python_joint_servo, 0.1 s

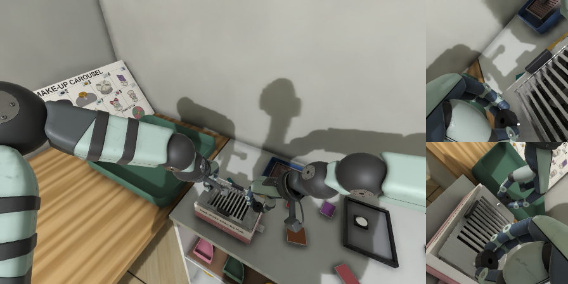R joints 127 39 57 121 34 -4 -62, 447 -64 118, 0 1 -100, 55 84 1, 19, tips 13 23 104, 20 55 105, 5 56 105, -8 36 47. L joints 132 19 49 114 45 10 -12, 509 75 105, -1 1 -100, -98 21 1, 20, tips 13 -22 104, 20 -54 105, 6 -56 105, -9 -36 47. Torso joints 648. Base. Camera 139 12 591, 75 11 -65, 15 -99 0
right.servo_j([2.218, 0.679, 1.000, 2.110, 0.596, -0.077, -1.074])
right.gripper.move(0.019)
right.move_thumb(0.013, 0.023, 0.104)
right.move_index(0.020, 0.055, 0.105)
right.move_middle(0.005, 0.056, 0.105)
right.move_ring(-0.008, 0.036, 0.047)
left.servo_j([2.303, 0.337, 0.857, 1.997, 0.781, 0.172, -0.201])
left.gripper.move(0.020)
left.move_thumb(0.013, -0.022, 0.104)
left.move_index(0.020, -0.054, 0.105)
left.move_middle(0.006, -0.056, 0.105)
left.move_ring(-0.009, -0.036, 0.047)
torso.move(0.648)
base.move(0.000, 0.000, 0.000)

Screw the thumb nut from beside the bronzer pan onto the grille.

right.servo_j([2.182, 0.662, 0.998, 2.016, 0.549, -0.210, -1.256])
right.gripper.move(0.004)
right.move_thumb(0.014, 0.039, 0.099)
right.move_index(0.019, 0.046, 0.103)
right.move_middle(0.004, 0.047, 0.102)
left.servo_j([2.301, 0.337, 0.856, 1.999, 0.780, 0.175, -0.202])
left.gripper.move(0.005)
left.move_thumb(0.013, -0.033, 0.101)
left.move_index(0.019, -0.049, 0.104)
left.move_middle(0.005, -0.049, 0.103)
torso.move(0.649)
